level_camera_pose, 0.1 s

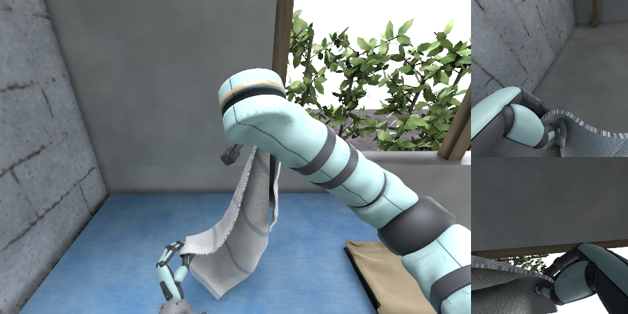R 81 145 435, 56 61 56, -30 -48 82, 0, tips 16 33 104, 17 44 105, 3 38 105. L -123 456 386, 36 -16 92, 80 55 -22, 0, tips 13 -37 102, 18 -44 104, 7 -46 104. Base. Head 0 26. Camera 1500, 0 47 88, 100 0 0
R520536359556561556470452582000t500500500i500500500m500500500 L469614347536484592580555478000t500500500i500500500m500500500 B500500500 E500500

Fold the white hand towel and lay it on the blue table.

R521537358553562557471450581000t503539474i498475485m501487491 L469612347540486590575562477000t506467478i498525485m497512494
